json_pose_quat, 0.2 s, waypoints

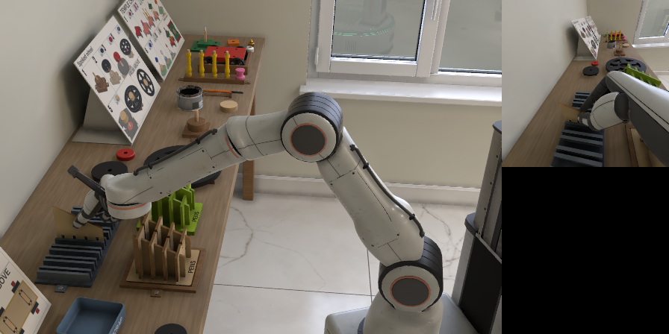R 665 -468 88, 57 -31 -76, -46 -89 1, 0, tips 21 54 177, 23 77 179, 9 62 105, -14 58 93, -30 56 84. Base. Camera 635 891 1023, -23 -82 -52, -96 26 1
{"arm": {"position": [0.665, -0.468, 0.088], "rotation": [0.087, 0.913, -0.218, 0.335], "gripper": 0.000, "thumb": [0.021, 0.054, 0.177], "index": [0.023, 0.077, 0.179], "middle": [0.009, 0.062, 0.105], "ring": [-0.014, 0.058, 0.093], "little": [-0.030, 0.056, 0.084]}, "base": [0.000, 0.000, 0.000]}

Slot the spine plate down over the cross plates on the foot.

{"arm": {"position": [0.665, -0.469, 0.088], "thumb": [0.025, 0.087, 0.163], "index": [0.029, 0.045, 0.164], "middle": [0.009, 0.062, 0.100], "ring": [-0.014, 0.058, 0.089], "little": [-0.029, 0.056, 0.081]}}
